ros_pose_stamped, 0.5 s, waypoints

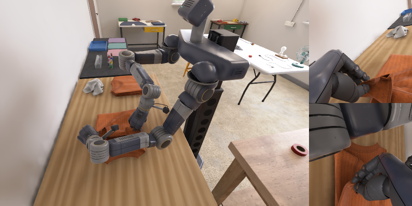R 349 154 900, 0 -41 -91, 65 69 -31, 0, tips 15 42 124, 25 52 126, 5 51 127, -13 47 121, -28 49 110. L 585 155 900, 0 -56 -83, -64 64 -43, 0, tips 16 -33 125, 25 -47 125, 4 -49 126, -12 -47 122, -28 -49 109. Base. Camera 411 699 1507, -20 -76 -62, -97 22 4
right_pose: {position: {x: 0.3493, y: 0.1542, z: 0.9002}, orientation: {x: 0.338, y: 0.918, z: -0.196, w: 0.073}}
right_gripper: {position: 0.0000}
right_thumb: {thumb_x: 0.0150, thumb_y: 0.0423, thumb_z: 0.1241}
right_index: {index_x: 0.0247, index_y: 0.0520, index_z: 0.1256}
right_middle: {middle_x: 0.0048, middle_y: 0.0509, middle_z: 0.1265}
right_ring: {ring_x: -0.0128, ring_y: 0.0471, ring_z: 0.1212}
right_little: {little_x: -0.0280, little_y: 0.0493, little_z: 0.1096}
left_pose: {position: {x: 0.5845, y: 0.1550, z: 0.9004}, orientation: {x: 0.327, y: -0.900, z: 0.273, w: 0.099}}
left_gripper: {position: 0.0001}
left_thumb: {thumb_x: 0.0161, thumb_y: -0.0329, thumb_z: 0.1247}
left_index: {index_x: 0.0254, index_y: -0.0473, index_z: 0.1248}
left_middle: {middle_x: 0.0041, middle_y: -0.0487, middle_z: 0.1261}
left_ring: {ring_x: -0.0123, ring_y: -0.0471, ring_z: 0.1220}
left_little: {little_x: -0.0276, little_y: -0.0491, little_z: 0.1092}
base: {forward: 0.0000, left: 0.0000, turn_left: 0.000}

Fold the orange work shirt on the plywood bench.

right_pose: {position: {x: 0.3490, y: 0.1575, z: 0.8967}, orientation: {x: 0.338, y: 0.918, z: -0.196, w: 0.070}}
right_thumb: {thumb_x: 0.0182, thumb_y: 0.0676, thumb_z: 0.1121}
right_index: {index_x: 0.0202, index_y: 0.0382, index_z: 0.1195}
right_middle: {middle_x: 0.0044, middle_y: 0.0422, middle_z: 0.1213}
right_ring: {ring_x: -0.0128, ring_y: 0.0470, ring_z: 0.1211}
right_little: {little_x: -0.0279, little_y: 0.0500, little_z: 0.1095}
left_pose: {position: {x: 0.5847, y: 0.1578, z: 0.8965}, orientation: {x: 0.326, y: -0.899, z: 0.273, w: 0.101}}
left_gripper: {position: 0.0000}
left_thumb: {thumb_x: 0.0179, thumb_y: -0.0615, thumb_z: 0.1134}
left_index: {index_x: 0.0191, index_y: -0.0350, index_z: 0.1192}
left_middle: {middle_x: 0.0048, middle_y: -0.0399, middle_z: 0.1212}
left_ring: {ring_x: -0.0122, ring_y: -0.0470, ring_z: 0.1220}
left_little: {little_x: -0.0280, little_y: -0.0485, little_z: 0.1093}
base: {forward: -0.0001, left: 0.0000, turn_left: 0.000}
